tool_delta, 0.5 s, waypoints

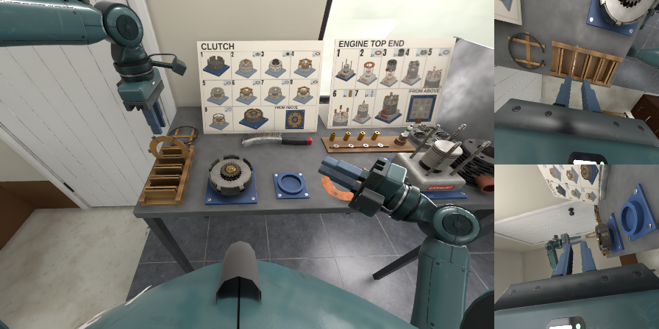R 171 298 285, -78 -1 62, -1 100 0, 16. L -223 278 407, 1 100 0, 2 0 -100, 20. Base. Camera 434, 0 72 70, 100 0 0

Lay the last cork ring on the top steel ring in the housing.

R500500500500500500500 L498488510499499500500 B500500500
